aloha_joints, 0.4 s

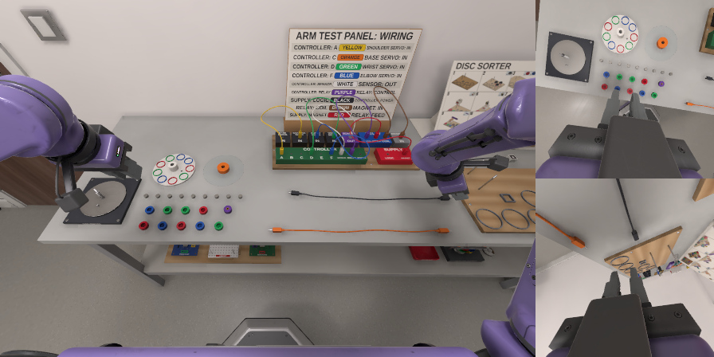R joints 142 8 -15 107 -53 -52 -24, 467 -518 109, -2 -71 -70, 97 -18 16, 21. L joints 169 76 35 132 -50 -100 80, 422 291 245, 37 0 -93, 0 -100 0, 21. Torso joints 687. Head 0 52. Camera 126 0 596, 62 0 -78, 0 -100 0
[2.956, 1.335, 0.605, 2.312, -0.869, -1.752, 1.398, 0.22, 2.483, 0.133, -0.268, 1.861, -0.932, -0.904, -0.427, 0.22, 0.687, -0.001, 0.902]

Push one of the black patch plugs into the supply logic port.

[2.957, 1.333, 0.606, 2.311, -0.867, -1.752, 1.398, 0.22, 2.227, 0.061, -0.246, 1.684, -1.022, -0.967, -0.440, 0.22, 0.686, -0.001, 0.902]
